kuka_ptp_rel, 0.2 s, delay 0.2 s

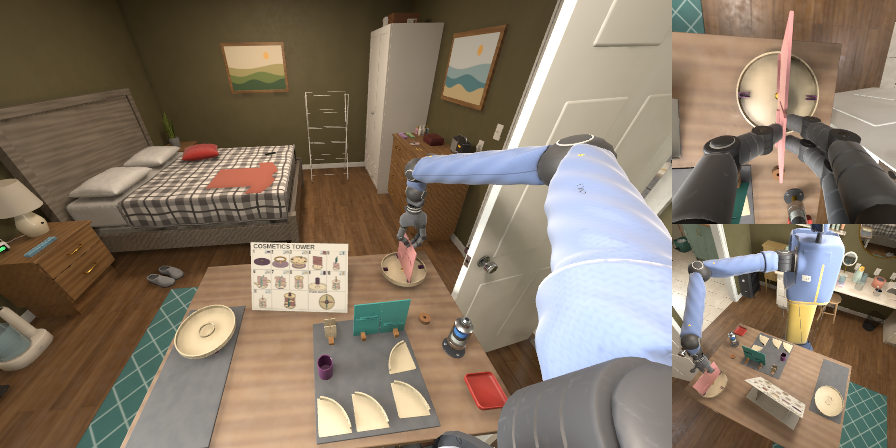R joints 103 62 -125 78 -71 5 -142, 753 -732 215, -1 -9 -100, -38 -92 8, 0, tips 0 -11 175, 15 9 177, -15 9 177. Torso joints 878. Head -26 34. Camera 127 -72 913, 75 -35 -57, -43 -90 -2

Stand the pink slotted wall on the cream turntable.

PTP_REL {A1 -0.11, A2 -0.06, A3 -0.01, A4 -0.18, A5 0.08, A6 0.09, A7 -0.09}
